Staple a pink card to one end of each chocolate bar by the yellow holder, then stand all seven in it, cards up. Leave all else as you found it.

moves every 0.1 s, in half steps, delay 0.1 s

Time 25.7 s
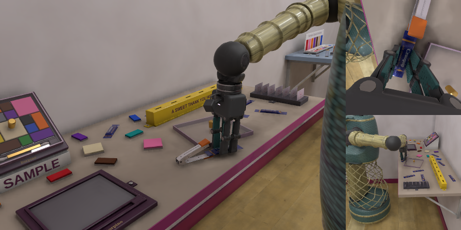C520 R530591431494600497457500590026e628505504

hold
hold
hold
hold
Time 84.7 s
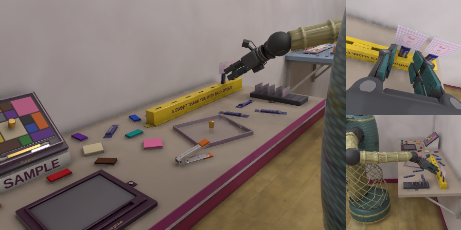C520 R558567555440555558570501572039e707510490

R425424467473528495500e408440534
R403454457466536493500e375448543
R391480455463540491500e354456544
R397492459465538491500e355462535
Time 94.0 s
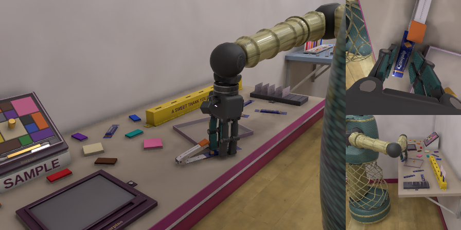C520 R529591431495600498457500590038e628519505

R500500500
R500496500
R501476502
R504456507e508472499
R522452526500498500500e542472505
R541458551500494500478e572476505
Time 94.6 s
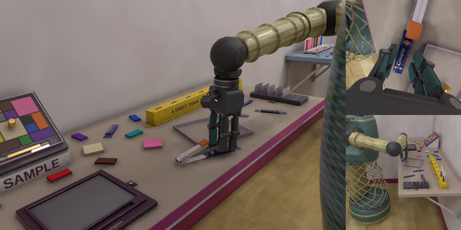C520 R529586431495600498457500590038e629515505

R558462577501492497500e604476507
R567466591501490497500e616480500
R571468596501490497500e621484494
R572472598501490497500e621486490
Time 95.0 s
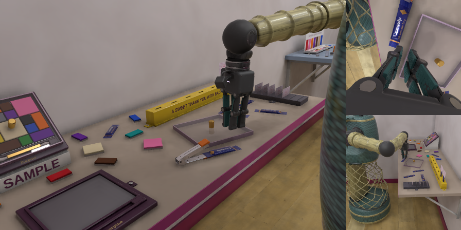C520 R541578446496600498452499588016e649511505

R574478599501490497500e617488483
R574482597501490497500e609494479
R570486594501492497500e598500477
R567488589501492497500e589500476
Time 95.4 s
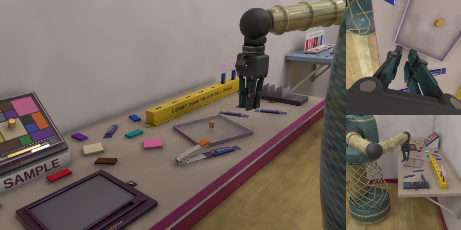C520 R556573468497600498445500584016e675509502

R551492569502494499500
R536494549502494499500
R529496543501494497500
R537496551501496497500e537502485
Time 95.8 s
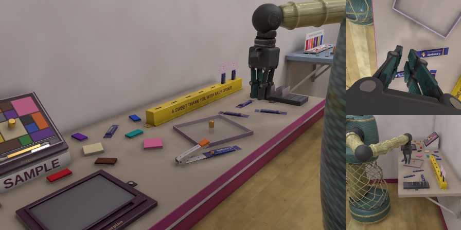C520 R568571483497600499441499581016e690508497

R552494571501494497500e554508479
R567494589502492499500e562506472
R574496597502490499500e564504470
R574500599501490497500e558506472
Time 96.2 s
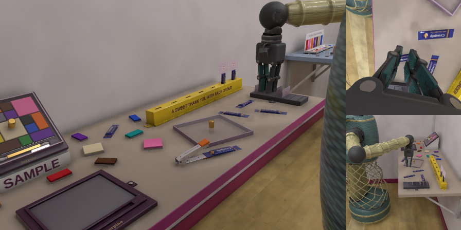C520 R579570498498600499437500578016e701509492

R574504599503490497500e548508475
R572508600503490497500e539508478
R571510596501490497500e535506479
R567512589502490499500e530506481
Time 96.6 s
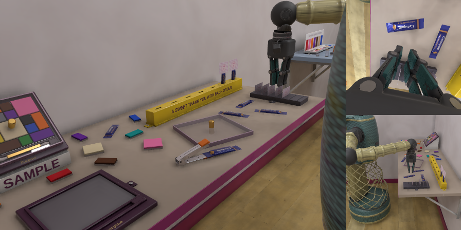C520 R595570520499600500431500573016e712511487

R552508571502492499500e521502487
R533508546e509506495
R514502523
hold
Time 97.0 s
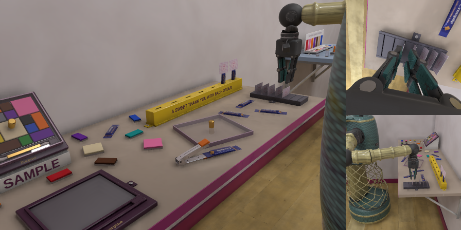C520 R607573536499600499427500569016e717512484

R499502498
R497500499502498499500
hold
hold
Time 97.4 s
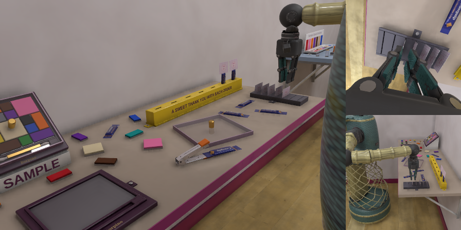C520 R607573537500600500427500568016e717512484

hold
R500500500
R501510497501500502500
R504526492504502505500
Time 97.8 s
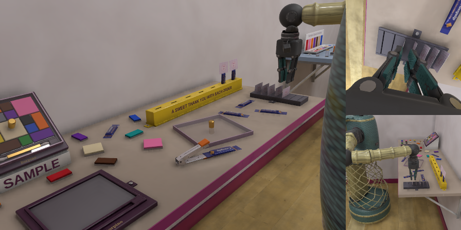C520 R607573537500600501427499568016e717512484

R503536490
R501536496
R500526500501500502500
hold
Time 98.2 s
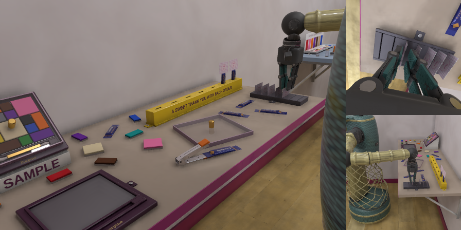C520 R608581535498600502427497569016e719514483

R501500497500500500484
hold
hold
hold
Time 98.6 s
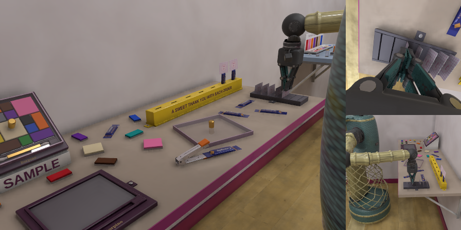C520 R608581535497600502427496568000e719514482

hold
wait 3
R499488498
R499470496e500498500
R490460484500496500500
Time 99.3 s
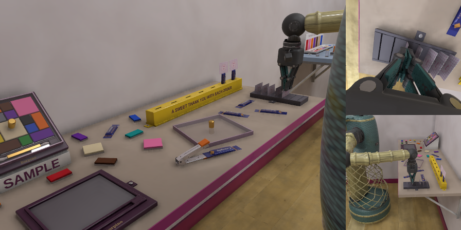C520 R608580535497600502427496568000e719514482

R475466464499488498500
R455474442501480496500
R439474420500472494500e467488520
R430476406498468494500e454486526
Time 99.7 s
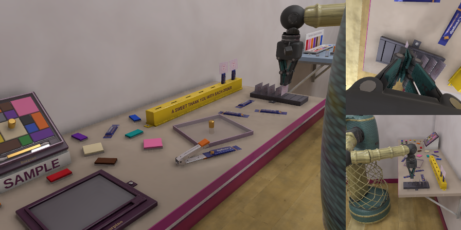C520 R603573528498600502422497562000e717512484

R428482402498468494500e451490530
R425484403498468494500e440484533
R426492401498466494500e433488533
R427494405498468494500e427488534
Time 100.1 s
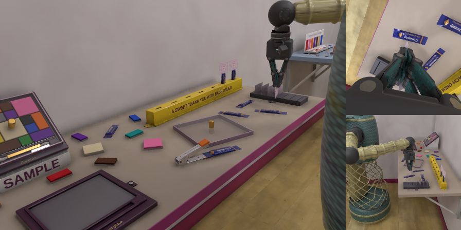C520 R588569507502600502409501542000e707509490

R430494406496470495500e421488534
R440498419497474497500e427492527
R457500443499480498500e451498519
R468500456499484498500
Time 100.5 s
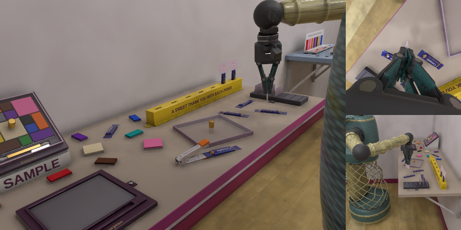C520 R574568488506600502402506521000e691507497

R467500454497486499500
R454502440499480496500e432498519
R439504421498474494500e407500524
R428508408498470494500e388496524
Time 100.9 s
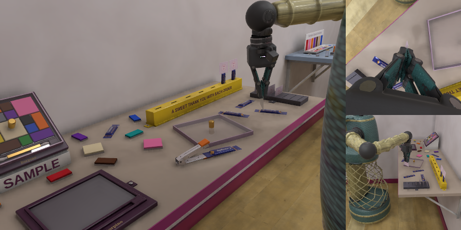C520 R566569477508600502401508508000e680506500

R426510401499468496500e375494518
R428514400499466496500e376496513
R428516402498468494500e369500507
R429520404498468494500e367508501
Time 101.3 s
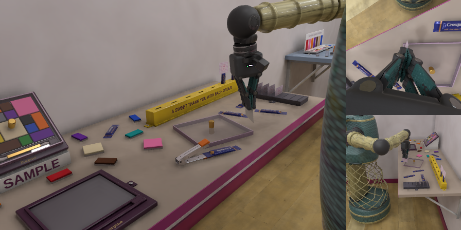C520 R549571454512599504403512481000e646504505

R431522410499470496500e370510492
R441520421499474496500e389510490
R459516442499480498500e420512489
R476508468498488501500e457506492
